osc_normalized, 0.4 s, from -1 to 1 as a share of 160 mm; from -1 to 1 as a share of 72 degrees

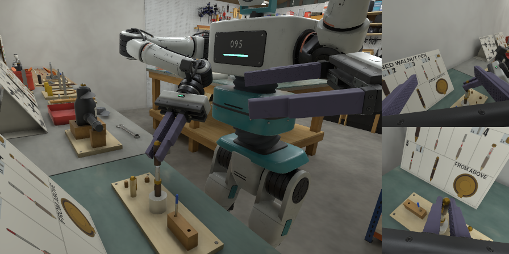R 474 97 162, 72 33 -61, 41 -91 -1, 15. L 420 301 329, 67 -72 -18, -71 -69 14, 128. Base. Camera 702 522 385, -57 -76 -32, -80 59 4

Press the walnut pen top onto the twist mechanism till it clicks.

[0.001, 0.001, -0.085, -0.005, 0.006, 0.000, 1.00, 0.000, 0.000, 0.000, 0.000, 0.000, 0.000, -1.00, 0.000, 0.000, 0.000]
